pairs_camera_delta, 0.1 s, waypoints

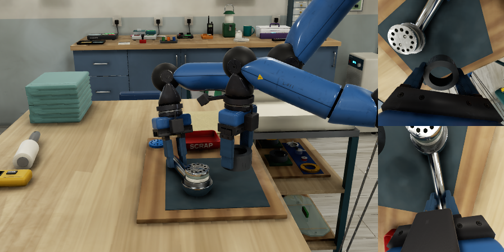R -32 95 1030, 13 99 6, -92 14 -36, 24. L 113 74 930, 1 94 33, 62 -27 74, 71. Base. Camera 473, -1 -94 -34

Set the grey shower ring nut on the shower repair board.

R: position x=-1 y=+0 z=+0 rotation rx=-0.1 ry=+0.7 rz=+0.1 grip=-12 | L: position x=+3 y=+43 z=+17 rotation rx=+0.2 ry=+0.4 rz=+0.1 grip=-12 | base forward=-1 left=+0 turn_left=+0.0
